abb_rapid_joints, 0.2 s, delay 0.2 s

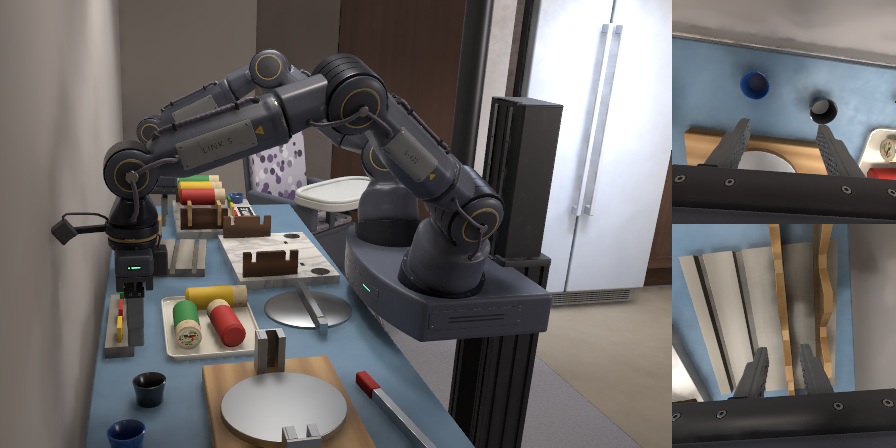R joints 21 50 2 63 -23 62 -93, 577 -405 105, 0 1 -100, 99 -11 0, 32. L joints 7 50 -3 58 -19 70 0, 614 320 172, 0 0 -100, 5 -100 0, 69. Torso joints 574. Base. Camera 591 1203 590, -27 -92 -29, -96 27 6
T_ROB_R: MoveAbsJ [20.9,50.1,2.4,63.1,-23.2,61.9,-92.8], vmax, fine, tool0;
T_ROB_R: g_MoveTo 32.3;
T_ROB_L: MoveAbsJ [6.9,49.6,-3.0,57.7,-18.7,70.3,-0.2], vmax, fine, tool0;
T_ROB_L: g_MoveTo 69.1;
Set_torso [574.1];
Set_base [0.0,0.0,0.0];

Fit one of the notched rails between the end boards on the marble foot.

T_ROB_R: MoveAbsJ [20.9,51.0,2.3,62.9,-23.6,60.9,-93.0], vmax, fine, tool0;
